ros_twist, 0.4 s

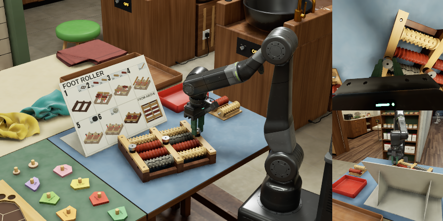R 425 3 80, 0 0 -100, 13 99 0, 27. Base. Camera -529 1541 1168, 51 -71 -48, -81 -58 -1

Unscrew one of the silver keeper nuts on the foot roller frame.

twist: {linear: {x: 0.000, y: 0.000, z: 0.000}, angular: {x: 0.00, y: 0.00, z: 0.12}}
gripper: {position: 0.037}
cmd_vel: {linear: {x: 0.000, y: 0.000}, angular: {z: 0.000}}
